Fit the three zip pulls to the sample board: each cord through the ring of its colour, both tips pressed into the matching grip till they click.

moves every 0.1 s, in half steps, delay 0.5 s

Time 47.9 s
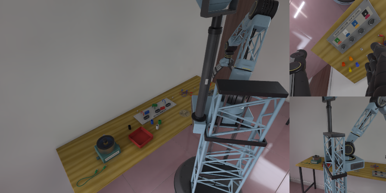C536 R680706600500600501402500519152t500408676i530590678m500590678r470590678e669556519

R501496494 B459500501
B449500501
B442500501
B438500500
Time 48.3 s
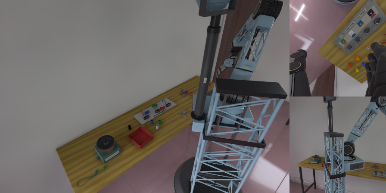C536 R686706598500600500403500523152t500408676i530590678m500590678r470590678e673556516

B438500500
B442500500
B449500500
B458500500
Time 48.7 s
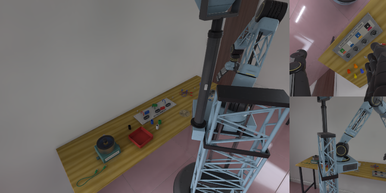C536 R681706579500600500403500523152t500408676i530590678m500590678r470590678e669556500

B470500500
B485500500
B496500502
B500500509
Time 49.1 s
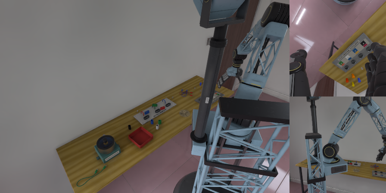C536 R675706554500600501403500523152t500408676i530590678m500590678r470590678e663556475

B500500519
R497498499 B500500530
B501500539
B501500547
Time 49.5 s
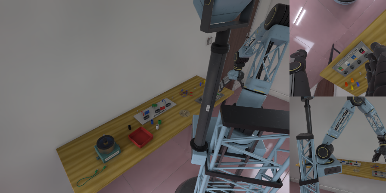C536 R672706544500600501403500523152t500408676i530590678m500590678r470590678e660556462

R497500499 B500500554
B500500560
B500500566
B500500571
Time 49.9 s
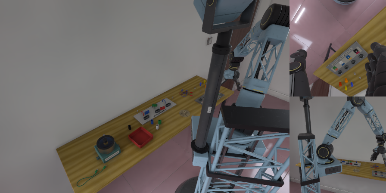C536 R662706547500600501401500516152t500408676i530590678m500590678r470590678e657556464

B500500575
R497498499 B500500576
B500500577
B500500577
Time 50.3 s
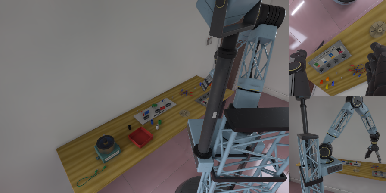C536 R636706553500600501400500500152t500408676i530590678m500590678r470590678e645556470

B500500575
B500500572
B500500567
B500500562
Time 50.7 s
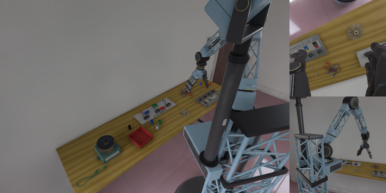C536 R600706554500600500403500478152t500408676i530590678m500590678r470590678e628556474

R503500501 B500500556
B500500549
B500500540
B500500531
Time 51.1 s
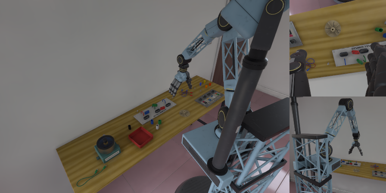C536 R565706546500600500410500457152t500408676i530590678m500590678r470590678e609556475

R503500501 B500500522
B500500512
R504500502
hold
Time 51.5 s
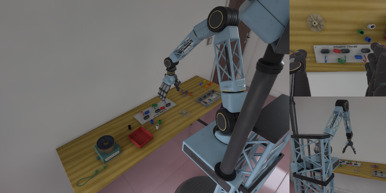C536 R542706536500600500418500443152t500408676i530590678m500590678r470590678e596556472

R500500500
hold
hold
hold
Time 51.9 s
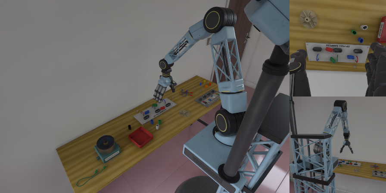C536 R534706532500600500421500438152t500408676i530590678m500590678r470590678e590556471

Ri500502499r500502499
Ri500510495r500510495
Ri500520490r500520490
Ri500523487r500523487
Ri500525484r500525484
Ri500516489r500516489
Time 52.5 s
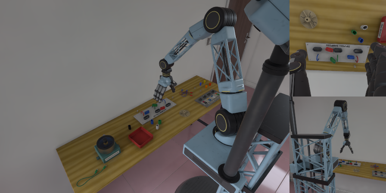C536 R534706532499600500421500438152t500408676i530590678m500590678r470590678e591556471

Ri500511491r500511491
hold
hold
R486514504501516502500t500503500m500497500
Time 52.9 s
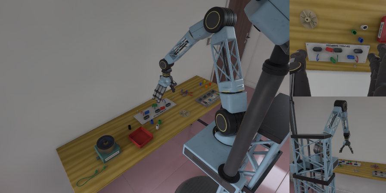C536 R534706532499600500421500438152t500408676i530607670m500590678r470607670e591556471

R469530508504536502500t500507500i500503497m500494500r500503497
R449550514505556504500t500509500m500491500
R435560518507572507500t500511500m500490500
R430568521508582509500t500510499m500489499
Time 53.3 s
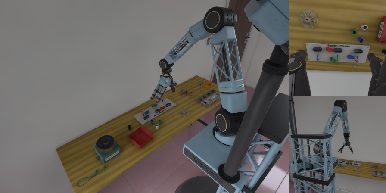C536 R534706532499600500421500438152t500407676i530622659m500590678r470622659e591556471

R429570522507584510500t500509499m500489499
R424572523506586513500t500507500m500490500
R421576522507590515500t500506500m500490500
R420578523505592516500t500506500m500489500
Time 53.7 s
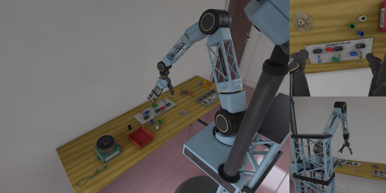C536 R528712534498600502409499459147t500414676i530621660m500584679r470621660e584559474

R420576523505590518500t500507500m500488500
R433566522504578517500t500508500m500488500
R454546513503556512500t500508499m500488500
R473526506503532508500t500509500m500488499
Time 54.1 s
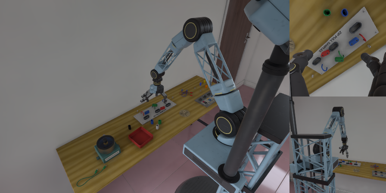C536 R513727538494599508402492521123t500424676i530621660m500570678r470621660e565569478

R489510505503512505500t500509500m500488494
Rt500509500m500489488
Rt500509500m500489485
Rt500509500m500490488
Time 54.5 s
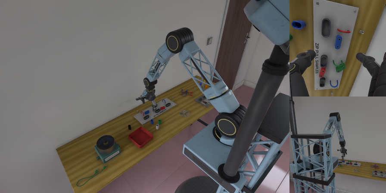C536 R496743543491598515436482575103t500431676i530621661m500557678r470621660e543582478

R500500500500500500500t500509498m500490493
Rt500511493m500490497
Rt500512488m500494499
Rt500511484m500495500
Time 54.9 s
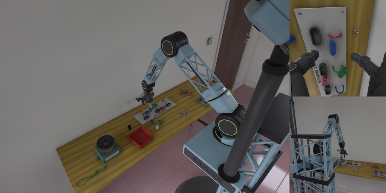C536 R493747545489598518449479583077t500441676i530621661m500541672r470621660e539585477

Rt500510487m500497500
Rt500509492
Rt500508497
Rt500506500
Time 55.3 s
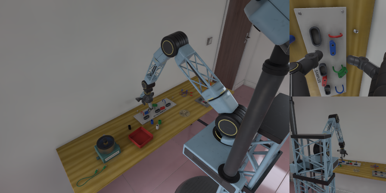C536 R492747544489598518449479583054t500452674i530621661m500529660r470621660e539585477

Rt500505501
Rt500504501i500505496r500505496
hold
hold
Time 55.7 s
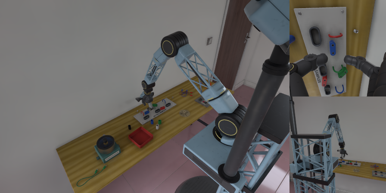C536 R492747545489598518449479583035t500466658i530621661m500524660r470621660e539585477

Ri500501499r500501499
hold
hold
R502510499500498500500
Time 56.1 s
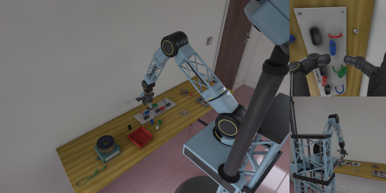C536 R492747545489598518449479583029t500472658i530621660m500524660r470621660e539585477

R506524498500496500500
R509540499500494500500
R509550499500494500500
R506546498500494500500
R504536500
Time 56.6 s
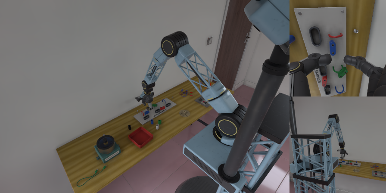C536 R492747545489598518449479583027t500474658i530625657m500524660r470625657e539585477

R503524501
R503518501
R500510500
hold
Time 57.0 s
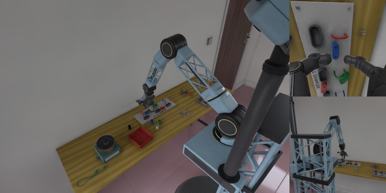C536 R494756544489598517445479581027t500474658i530625657m500524660r470625657e538589481

hold
hold
Rt500501500m500498500
Rt500505500m500495500
